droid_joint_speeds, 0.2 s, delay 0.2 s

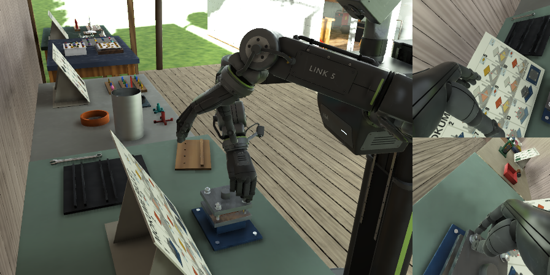R joints 92 3 -97 85 103 -48 -18, 432 182 101, 0 0 -100, -9 100 0, 2, tips 10 29 104, 15 49 105, 5 38 63, -8 34 56, -18 34 50. L joints 132 61 -110 99 101 -68 18, 539 272 312, 0 0 -100, -94 34 0, 81, tips 13 10 103, 18 -89 104, 3 -90 105, -11 -90 102, -24 -88 86. Torso joints 686. Base. Camera 641 927 619, -13 -90 -42, -99 15 0

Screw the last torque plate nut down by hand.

[0.00, 0.00, 0.00, 0.00, 0.00, 0.00, 0.00, 0.92, 0.001, -0.036, 0.004, -0.004, 0.035, 0.004, 0.000, 0.000, 0.000, 0.000, 0.000, 0.000, 0.000, 0.000, 0.000, 0.00, 0.00, 0.00, 0.00, 0.00, 0.00, 0.00, 0.00, 0.000, 0.000, 0.000, 0.000, 0.000, 0.000, 0.000, 0.000, 0.000, 0.000, 0.000, 0.000, 0.000, 0.000, 0.000, 0.000, 0.000, 0.000, 0.00]
